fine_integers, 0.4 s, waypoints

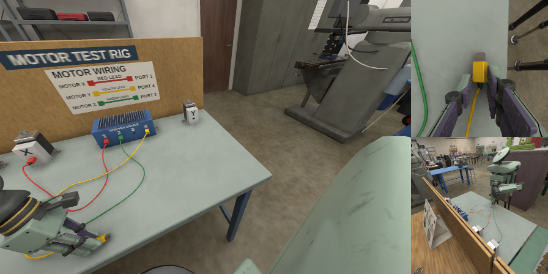R 501 115 905, -26 -30 -92, -96 16 22, 21. Base. Camera 224 -53 1340, 62 -48 -62, -61 -79 0
50063,11458,90515,18071,-20525,841,2100,0,0,0

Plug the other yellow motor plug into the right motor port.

49904,11580,90315,18216,-20958,1553,2087,8,-2,0
